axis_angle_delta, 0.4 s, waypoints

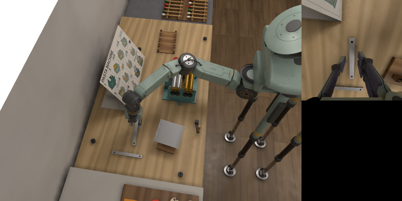R 803 260 58, 0 0 -100, -100 -7 0, 34. Base. Camera 583 918 1387, 10 -52 -85, -99 -16 -2

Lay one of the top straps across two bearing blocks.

position: 0.0 0.0 -4.0
base: 0.0 0.0 0.0
